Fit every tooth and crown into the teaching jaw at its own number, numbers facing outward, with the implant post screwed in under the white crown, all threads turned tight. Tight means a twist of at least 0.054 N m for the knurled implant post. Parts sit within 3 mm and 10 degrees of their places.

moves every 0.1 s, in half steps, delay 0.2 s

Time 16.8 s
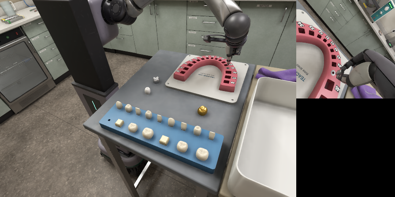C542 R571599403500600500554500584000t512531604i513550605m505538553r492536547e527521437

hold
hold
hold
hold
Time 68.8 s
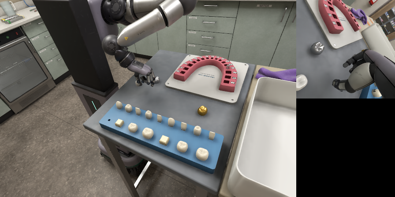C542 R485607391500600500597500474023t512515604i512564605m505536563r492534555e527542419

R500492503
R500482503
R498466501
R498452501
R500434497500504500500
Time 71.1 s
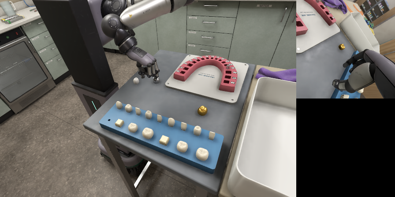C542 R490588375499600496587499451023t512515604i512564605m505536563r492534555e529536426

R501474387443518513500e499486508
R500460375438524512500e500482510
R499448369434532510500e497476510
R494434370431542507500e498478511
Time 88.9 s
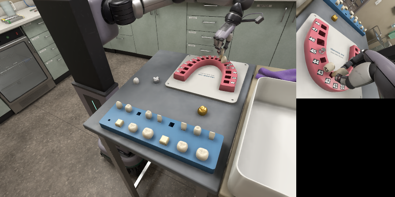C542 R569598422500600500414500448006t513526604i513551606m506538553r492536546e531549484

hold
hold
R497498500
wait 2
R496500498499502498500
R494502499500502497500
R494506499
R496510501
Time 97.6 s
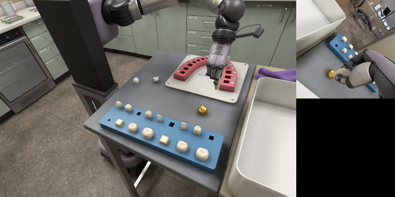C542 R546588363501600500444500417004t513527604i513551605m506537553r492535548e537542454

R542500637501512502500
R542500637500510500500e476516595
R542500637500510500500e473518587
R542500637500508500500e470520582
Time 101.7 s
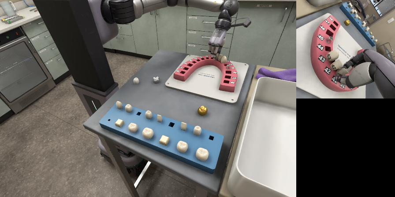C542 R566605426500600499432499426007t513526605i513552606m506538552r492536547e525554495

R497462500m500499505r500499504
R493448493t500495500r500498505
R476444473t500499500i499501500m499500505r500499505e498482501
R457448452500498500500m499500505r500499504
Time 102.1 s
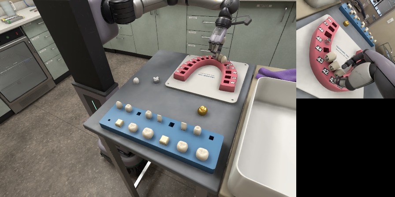C542 R566602426500600499432499426016t513519605i513559605m506537554r492535549e525553495

R435462428500496500500m500500505r500500503
R421474411m500500502
R413486400500494500500m500500502e516484474
R409492395500492500500m500500501e520488466
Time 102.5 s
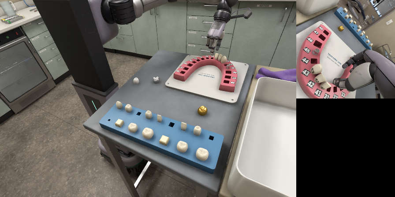C542 R560594419500600499433500426018t513518605i512561605m505537561r492534554e525549495

R407496395498492501500
R408498396498490501500
R408498396498490501500
R408500396500488500500
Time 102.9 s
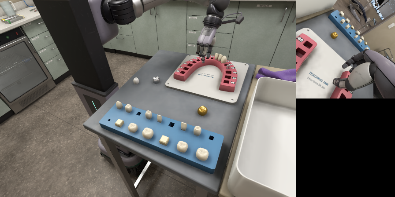C542 R546593402500600500436500423018t513518605i512560605m505537562r492534555e528546490

R408500396500488500500e528472417
R408498396500486500500e525472410
R408498396498488501500
R406498397500488500500
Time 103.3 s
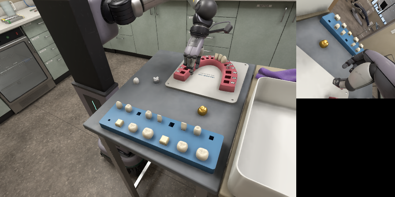C542 R531593384500600500441500419018t513518605i512560605m505537562r492534555e533541478

R406500397500490500500
R408502396500492500500
R409508398497494500500
R411516401497494500500
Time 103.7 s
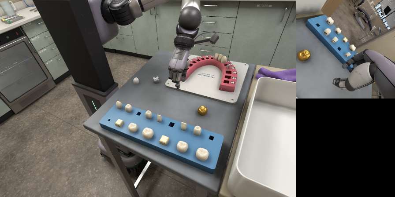C542 R516592367500600501447501415018t513518605i512560605m505537562r492534555e536536460

R423532415
R437548432498496501500
R461558459
R479560481
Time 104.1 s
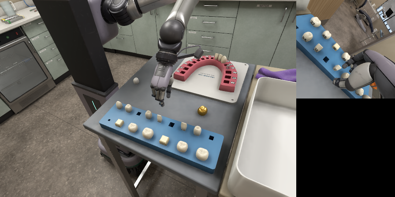C542 R501595350500600501450501413018t513518605i512560605m505537562r492534555e534536440

R493550497
R498538501
hold
hold
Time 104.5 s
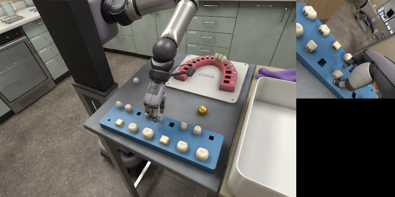C542 R496605344500600500451500413018t513518605i512560605m505537562r492534555e532539431

R500502503
hold
hold
hold
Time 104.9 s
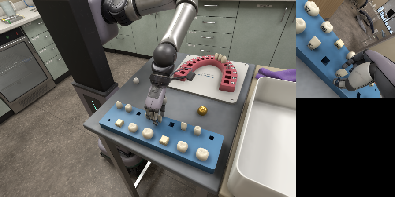C542 R496608344500600500451500413018t513518605i512560605m505537562r492534555e532540431

hold
hold
R501498504
hold
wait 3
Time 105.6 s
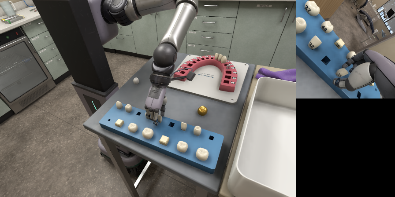C542 R496608344500600500451500413018t513518605i512560605m505537562r492534555e532540431

Rt500507500i500494500
hold
Rt500506500i501494500
Rt500506500i501494500
Rt500505500i501494500
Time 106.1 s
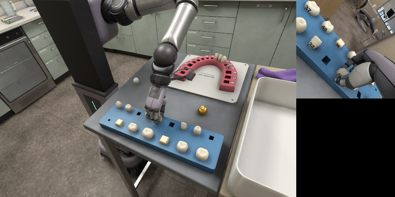C542 R496608344500600500451500413010t513524605i513556606m505537562r492534555e532540431

Rt499506500i500494500
Rt500505498i500495498
Rt501509497i501491497m500500498r500500498
Rt502512495i502488495m500500497
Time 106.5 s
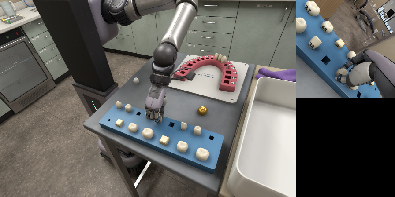C542 R496608344500600500451500413005t512527606i513552606m505537562r492534555e532540431

Rr500500497
R498490501t501513496i502487496m500500497
R500478503i502488496r500500498
R500460503m500500497r500500498
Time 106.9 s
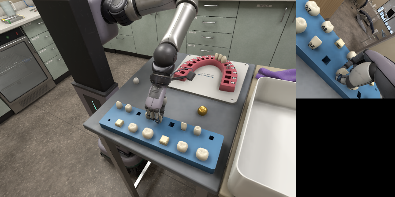C542 R496608344500600500451500413004t513527604i513551605m506537560r492534553e532540431

R502444506
R509428516m500500497r500500498
R519418531
R540424557500498500500m500500498r500501498
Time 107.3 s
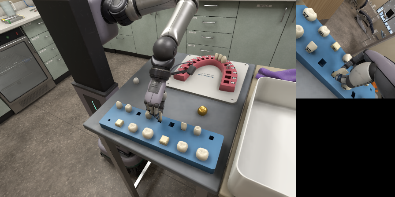C542 R497601344500600500451500413004t513528605i513551605m506537557r492534550e533539433

R561438580
R574458599502496499500m500501498r500501498e512484618
R581476609
R584490612500496500500
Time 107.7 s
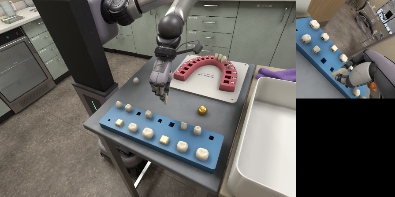C542 R504590353500600500452500413004t513528605i513551605m506537554r492535548e535535443

R585498614500496500500
R584500612500494500500
R584500612501494502500
R585498611501492502500e468528611
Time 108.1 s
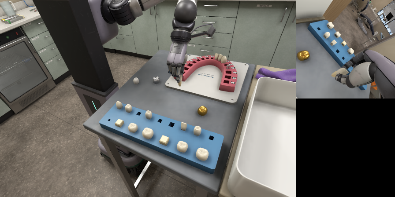C542 R518588372500600499454500411004t513528605i513551605m506538553r492535547e535534465

R585498611501492502500e463534604
R585498611e461534591
R584500612502494499500e459532580
R584500612502494499500e457528571
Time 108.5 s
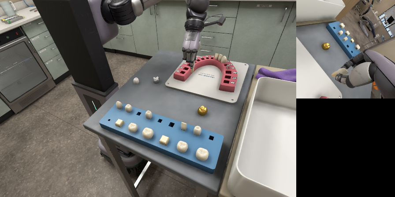C542 R533588391500600499458499409004t513528605i513551605m506538553r492535547e530538485

R584500612e457524564
R585500611500496500500e462522551
R583502608e470522538
R576510601e476522529
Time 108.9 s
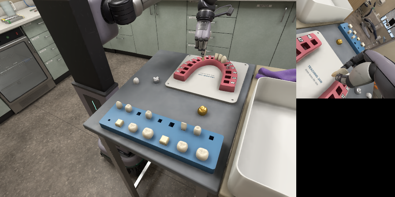C542 R547588409500600500460500408004t513528605i513551605m506538553r492535547e522544498

R566518588502498499500e484520519
R545534561e491524511
R524546534e498528504
R508546514
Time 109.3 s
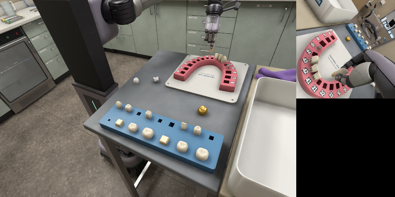C542 R560590426500600499461499408004t513528605i513551605m506538553r492535547e518547504

R500538503
R498520501
R497508500
hold
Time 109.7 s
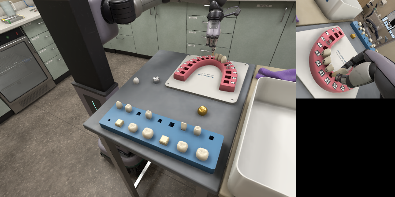C542 R562598428500600500461500408004t513528605i513551605m506538553r492535547e517552505

hold
hold
hold
R497498500
R496498498
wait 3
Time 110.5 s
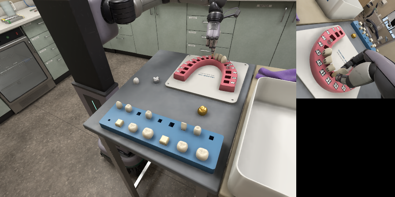C542 R562598428500600500462500408004t513528605i513551605m506538553r492535547e517552505

R497502500497500502500
R496504501494500502500
R496510501494502502500
R497512502
R498516501
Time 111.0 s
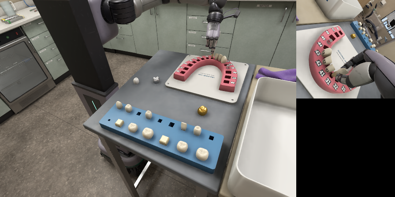C542 R562599428499600499462499408004t513528605i513551605m506538553r492535547e517553505

R498520501
R497522500
R497524500
R497522500
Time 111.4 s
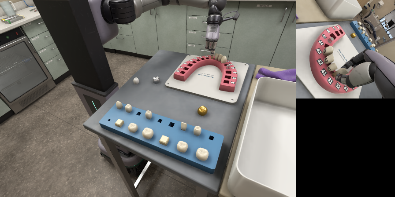C542 R562601428499600497461497408004t513528605i513551605m506538553r492535547e517555505

R498518501
hold
R497504500
hold
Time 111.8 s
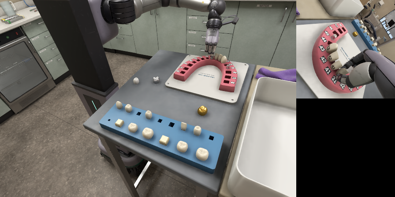C542 R562605428499600497461497408004t513528605i513551605m506538553r492535547e517556505

hold
R497502500t501509497i501490497r500501500
R498500501t500503499i500497499
R498498501t500499500i500501500r500499500
R498496501t500498500i500502500r500499500
R497488500t500497500i500503500
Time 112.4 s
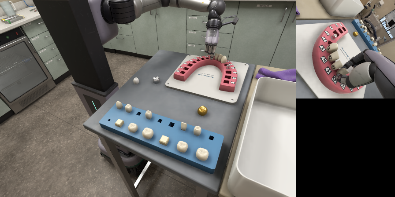C542 R562605428499600497461497408006t512527604i513552606m506538553r492536547e517556505

R497478500t500496500i500504500
R496462498t500492500i500508500m500498503r500499504
R495450493m500500505e503482498
R485444471m500500505r500499505e508478494
